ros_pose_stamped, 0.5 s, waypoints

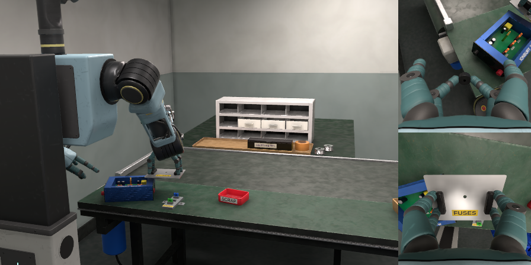R 527 -102 95, 1 -1 -100, 12 -99 1, 96, tips 19 -55 132, 19 57 132, -19 57 132, -19 -56 133. L 420 194 100, 64 -30 -71, -43 -90 0, 112, tips 19 75 127, 19 -75 127, -19 -18 130, -19 18 130. Base. Camera -918 -730 591, 92 31 -22, 31 -95 -2
right_pose: {position: {x: 0.5272, y: -0.1016, z: 0.0949}, orientation: {x: 0.998, y: 0.062, z: 0.003, w: 0.004}}
right_gripper: {position: 0.0962}
right_thumb: {thumb_x: 0.0187, thumb_y: -0.0552, thumb_z: 0.1319}
right_index: {index_x: 0.0186, index_y: 0.0571, index_z: 0.1323}
right_middle: {middle_x: -0.0186, middle_y: 0.0568, middle_z: 0.1324}
right_ring: {ring_x: -0.0186, ring_y: -0.0558, ring_z: 0.1328}
left_pose: {position: {x: 0.4198, y: 0.1941, z: 0.1004}, orientation: {x: 0.901, y: -0.202, z: 0.374, w: 0.084}}
left_gripper: {position: 0.1117}
left_thumb: {thumb_x: 0.0186, thumb_y: 0.0749, thumb_z: 0.1271}
left_index: {index_x: 0.0186, index_y: -0.0748, index_z: 0.1272}
left_middle: {middle_x: -0.0186, middle_y: -0.0178, middle_z: 0.1302}
left_ring: {ring_x: -0.0186, ring_y: 0.0179, ring_z: 0.1300}
base: {forward: 0.0000, left: 0.0000, turn_left: 0.000}

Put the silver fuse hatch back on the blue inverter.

right_pose: {position: {x: 0.4758, y: 0.0082, z: 0.0936}, orientation: {x: 0.985, y: 0.173, z: -0.002, w: 0.000}}
right_gripper: {position: 0.0812}
right_thumb: {thumb_x: 0.0186, thumb_y: -0.0184, thumb_z: 0.1309}
right_index: {index_x: 0.0186, index_y: -0.0017, index_z: 0.1243}
right_middle: {middle_x: -0.0186, middle_y: -0.0017, middle_z: 0.1243}
right_ring: {ring_x: -0.0186, ring_y: 0.0011, ring_z: 0.1253}
left_pose: {position: {x: 0.4198, y: 0.1941, z: 0.1005}, orientation: {x: 0.901, y: -0.202, z: 0.375, w: 0.083}}
left_thumb: {thumb_x: 0.0186, thumb_y: 0.0750, thumb_z: 0.1271}
left_index: {index_x: 0.0186, index_y: -0.0751, index_z: 0.1270}
left_middle: {middle_x: -0.0186, middle_y: -0.0011, middle_z: 0.1233}
left_ring: {ring_x: -0.0186, ring_y: 0.0013, ring_z: 0.1232}
base: {forward: 0.0001, left: 0.0000, turn_left: 0.000}
